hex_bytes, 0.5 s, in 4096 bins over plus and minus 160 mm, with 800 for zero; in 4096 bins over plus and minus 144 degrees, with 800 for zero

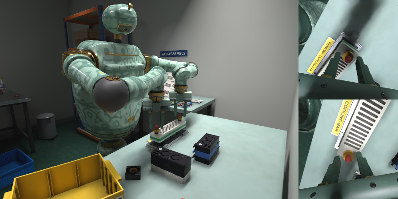R 28 276 698, 0 100 1, 100 0 -3, 36. L 159 276 856, 0 100 -1, 96 0 -27, 36. Base. Camera 1179, 0 22 98, 100 1 0

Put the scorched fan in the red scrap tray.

7E67EC73A8008007FDACB8007FD732800800800AC8800800800
